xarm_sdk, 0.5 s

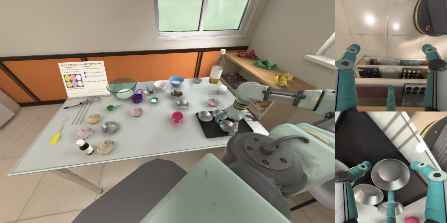R 172 -577 31, 0 0 -100, 26 97 0, 98, tips 0 -58 146, 49 28 146, -49 28 147. L 66 622 140, 0 0 -100, -1 -100 0, 142, tips 0 82 147, 71 -41 147, -71 -41 147. Base. Head -40 45. Camera 83 -53 547, 54 -46 -70, -64 -77 0
right.set_servo_cartesian([172.2, -577.4, 31.0, -179.8, 0.3, 164.9])
right.set_gripper_position(585)
right.move_thumb(0.0, -57.6, 146.3)
right.move_index(48.9, 28.5, 146.5)
right.move_middle(-49.1, 28.0, 146.6)
left.set_servo_cartesian([66.4, 621.8, 140.5, -179.9, -0.1, -0.4])
left.set_gripper_position(850)
left.move_thumb(0.0, 82.0, 146.6)
left.move_index(71.1, -41.0, 146.5)
left.move_middle(-71.1, -41.0, 146.5)
base.move(0.0, 0.0, 0.0)
head.move(-40.0, 44.7)

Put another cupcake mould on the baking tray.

right.set_servo_cartesian([211.4, -570.5, 85.3, -179.8, 0.3, 164.9])
right.set_gripper_position(587)
right.move_thumb(0.0, -58.1, 146.3)
right.move_index(49.3, 28.6, 146.5)
right.move_middle(-49.4, 28.1, 146.5)
left.set_servo_cartesian([66.1, 621.8, 140.4, -179.9, 0.0, -0.4])
base.move(0.1, 0.1, 0.0)
head.move(-39.9, 44.7)
